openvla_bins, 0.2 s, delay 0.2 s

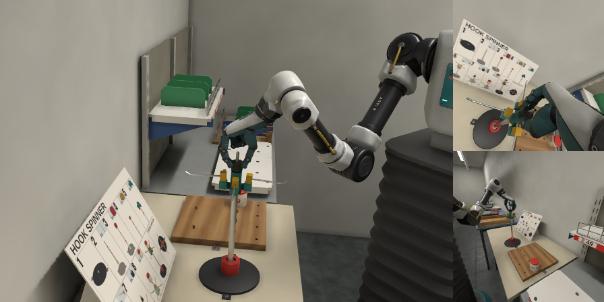R 27 28 1183, -6 94 34, -96 -15 25, 20, tips 16 29 124, 24 63 125, 6 67 125, -10 41 58, -21 41 53. Base. Camera 764, 6 -93 -35

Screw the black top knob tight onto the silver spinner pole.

128 128 128 128 132 129 13 128 133 126 127 126 128 128 126 127 128 128 127 128 128 128 128 128 128
